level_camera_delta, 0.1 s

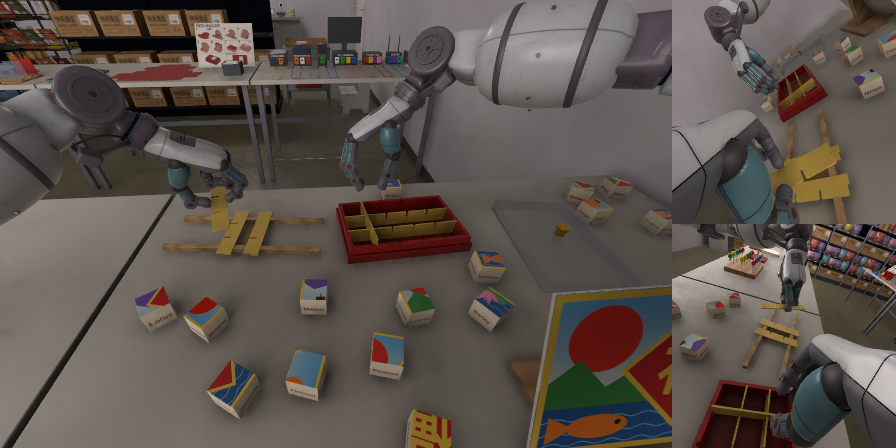R 75 311 525, 4 97 -24, -99 8 13, 27, tips 21 34 153, 30 82 154, 6 81 154. L -242 336 482, 5 99 12, -94 9 -32, 13, tips 24 -34 133, 26 -80 136, 9 -54 80. Base. Camera 430, 0 63 77, 100 0 0

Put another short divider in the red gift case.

R505486495486527487501t500500500i500500500m500499500 L563486490509475492487t500495498i501506498m500499499 B500500500
